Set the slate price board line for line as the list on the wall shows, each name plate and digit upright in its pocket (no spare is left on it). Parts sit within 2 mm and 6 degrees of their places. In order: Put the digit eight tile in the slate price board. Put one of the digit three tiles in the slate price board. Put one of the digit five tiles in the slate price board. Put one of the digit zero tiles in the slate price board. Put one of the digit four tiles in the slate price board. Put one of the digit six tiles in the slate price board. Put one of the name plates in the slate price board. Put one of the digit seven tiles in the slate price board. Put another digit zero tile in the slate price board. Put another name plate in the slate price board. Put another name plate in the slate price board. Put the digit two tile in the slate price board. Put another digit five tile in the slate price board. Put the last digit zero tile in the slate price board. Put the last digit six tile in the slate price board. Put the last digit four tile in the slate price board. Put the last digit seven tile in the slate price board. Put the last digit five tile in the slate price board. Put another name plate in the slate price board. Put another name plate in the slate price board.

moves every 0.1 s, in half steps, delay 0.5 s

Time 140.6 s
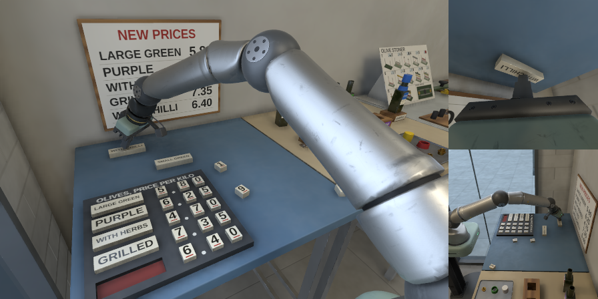C530 R427596420450584520464501407000e527513359

R502504497
hold
hold
hold
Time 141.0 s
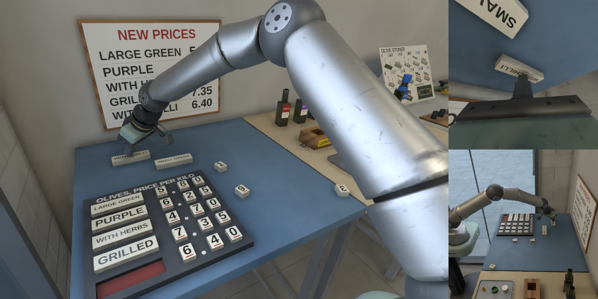C530 R433596411450584520464501407000e530505356

R500490500
R500476500497498498500e511496502
R500464500497486491500e510506510
R503466499495472482540
R503478499494454469540
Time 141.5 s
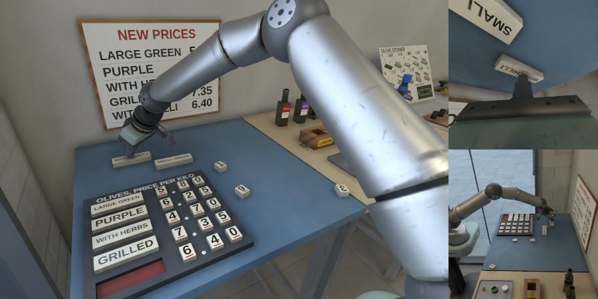C530 R433596410450584520464500407000e531504356

R504490501495438458529
R504500498500432454500
R505502496504434455500
R504508498507442461500
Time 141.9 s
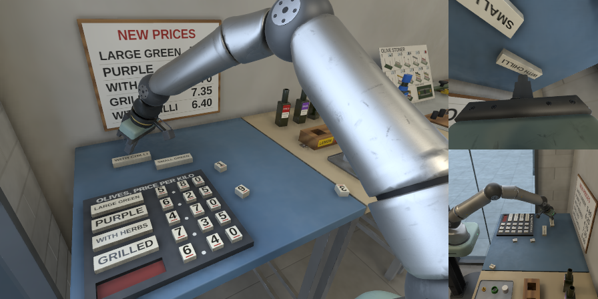C530 R434591410454587514471500404000e532506358

R503516499510454468500
R503520499508472481500
R501520498505490493500
R502514501
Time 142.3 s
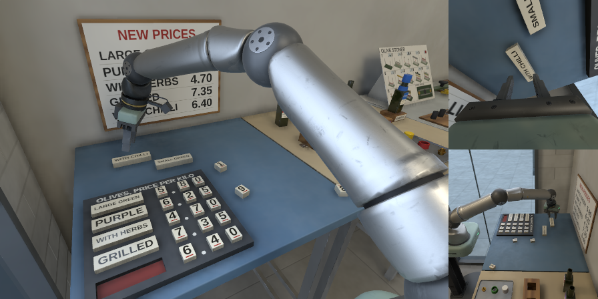C530 R435588409484599497523500403041e517521358

hold
R498502499500500500500
hold
R500500500
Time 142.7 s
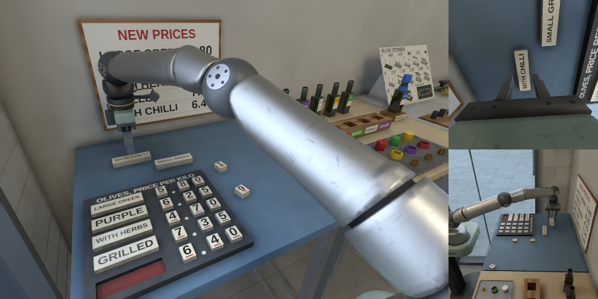C530 R435592409500600499545500411041e507528355

hold
R500508500
R500522500
R499528502
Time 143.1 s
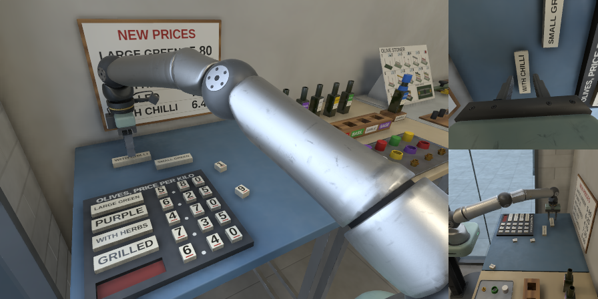C530 R435593409500600500545500411041e507528355

R499524502
R500514500
R500508500
R500502500500500500481
hold
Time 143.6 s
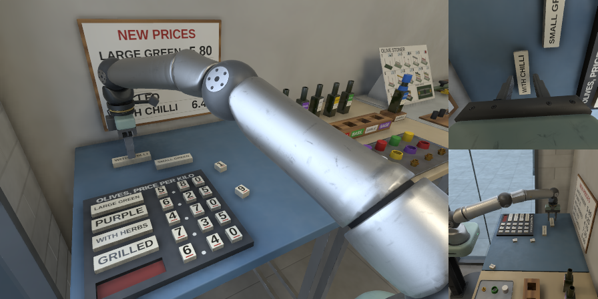C530 R435597409500600500545500410041e507530355

hold
hold
R500492500
R500478500
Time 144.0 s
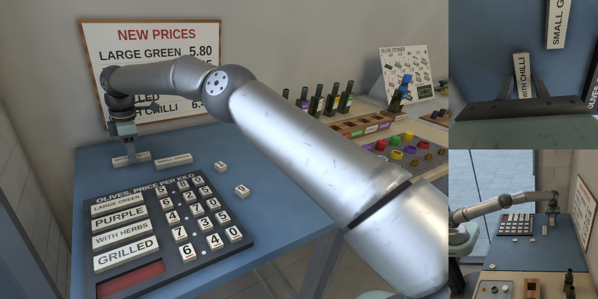C530 R435599409500600500545500410041e507531356

R503466492500500500490
R507456478
R516462455
R524478427
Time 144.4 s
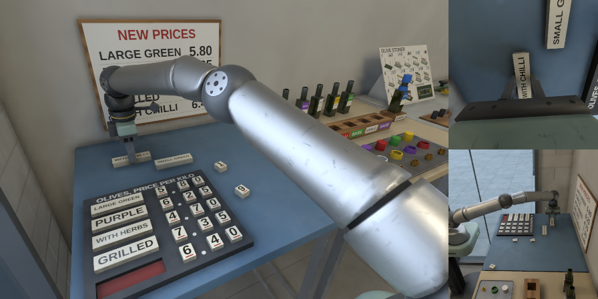C530 R435598409500600500545500411029e507530355

R532492408e561410489
R536498394
R538500388
R539500383
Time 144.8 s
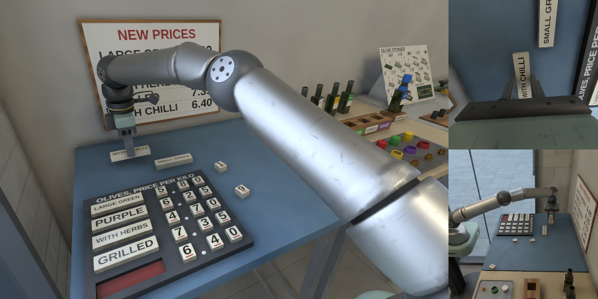C530 R437590404500600500545500411029e512520355

R539500383498498499500
R539500383
R539500383e528446456
R537498385e524452454
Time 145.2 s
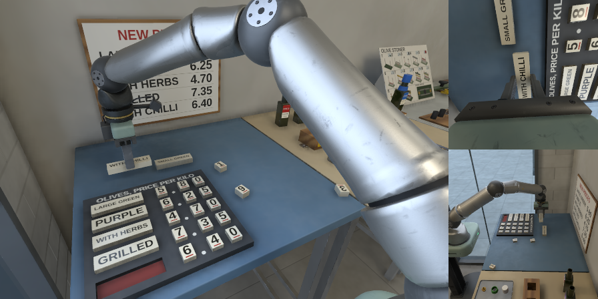C530 R444590382500600501544501410029e524500350

R539498386e519454450
R537500385
R536500387500498500500
R537500390
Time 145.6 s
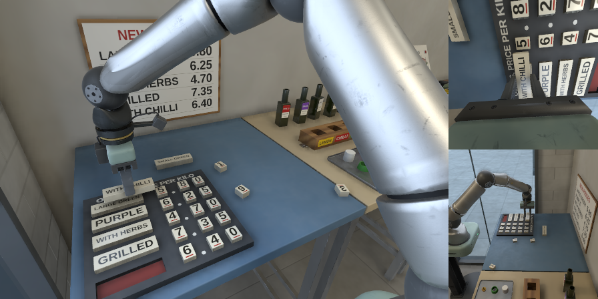C530 R454590353500600500545500411029e530486340

R533500402
R522504433
R512508465
R503512488
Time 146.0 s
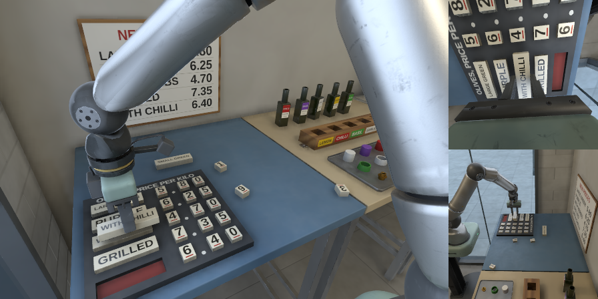C530 R462590328500600501546501411029e534476328

R499512497
R500508500
hold
hold
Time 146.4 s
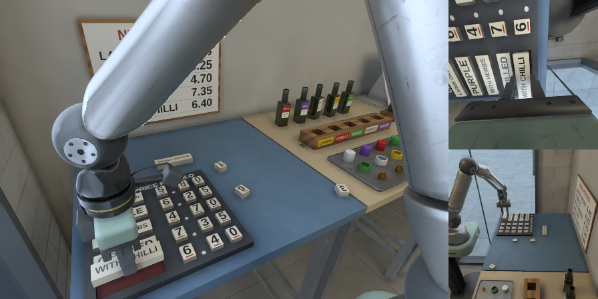C530 R467591315500600501546501411029e535472320

R499508502
R499516502
R499520502
R500520500
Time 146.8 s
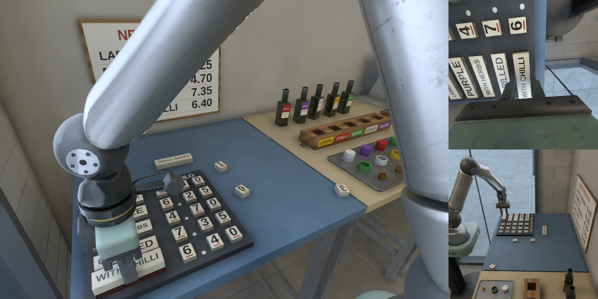C530 R467592315500600500546500411029e534473320

R500514500
R499510502
hold
hold
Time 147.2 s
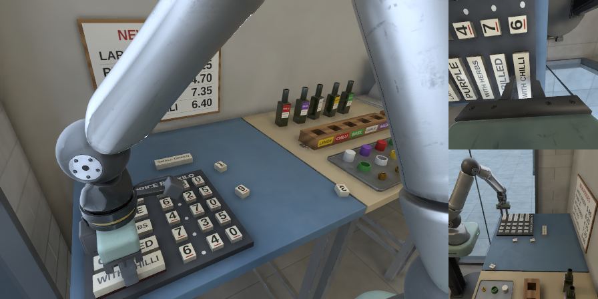C530 R467596315500600500546500411029e532474321

R500500500500500500500
hold
hold
hold
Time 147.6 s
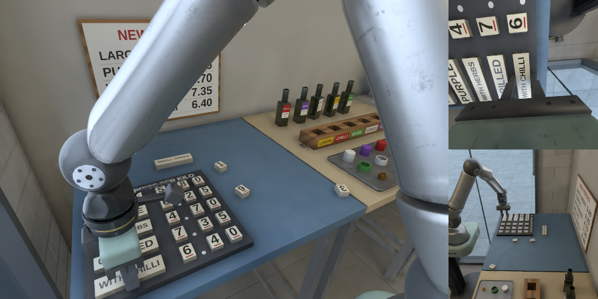C530 R467597315500600500546500411029e531475322

R500500500500500500510
R500500500500500500507
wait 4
R500496500
R500484500
R503464507
R509436518
